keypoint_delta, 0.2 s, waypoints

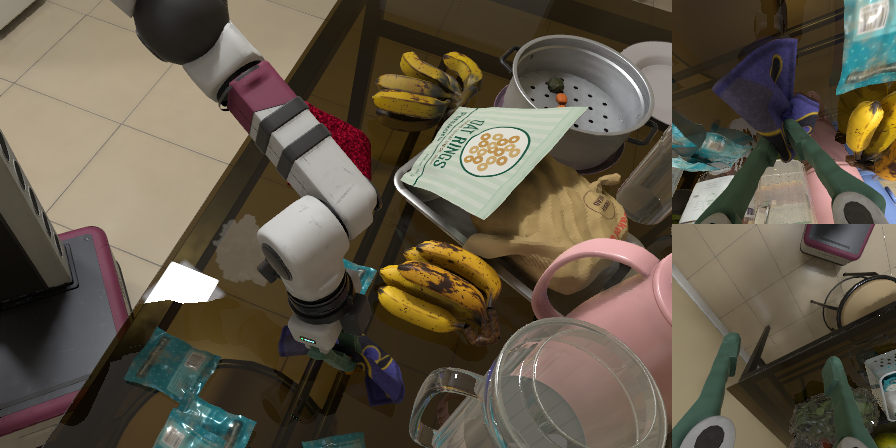R -500 479 -76, 0 100 0, 92 0 40, 100. L 79 667 264, 31 94 -14, 41 0 91, 2. Camera 1459, 8 83 56, 99 -10 0

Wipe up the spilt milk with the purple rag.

R500500500 L500511500504498503500499495
